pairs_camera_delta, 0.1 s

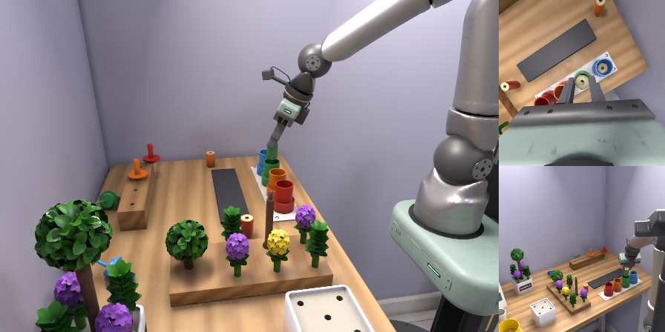R 63 -66 910, -39 78 49, 28 -41 87, 27. Base. Camera 462, 1 -90 -43

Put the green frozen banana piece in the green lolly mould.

position x=+0 y=+2 z=+1 grip=-4
